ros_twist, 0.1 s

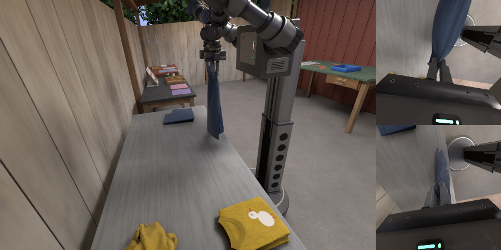R 348 -72 475, 0 0 -100, -100 0 0, 9. L 348 72 474, 0 0 -100, -100 0 0, 8. Base. Camera 617 1068 680, -7 -89 -45, -99 13 -9

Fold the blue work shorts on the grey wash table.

right_twist: {linear: {x: 0.000, y: 0.000, z: 0.000}, angular: {x: 0.00, y: 0.00, z: 0.00}}
right_gripper: {position: 0.006}
left_twist: {linear: {x: 0.000, y: 0.000, z: 0.000}, angular: {x: 0.00, y: 0.00, z: 0.00}}
left_gripper: {position: 0.005}
cmd_vel: {linear: {x: 0.000, y: 0.000}, angular: {z: 0.00}}
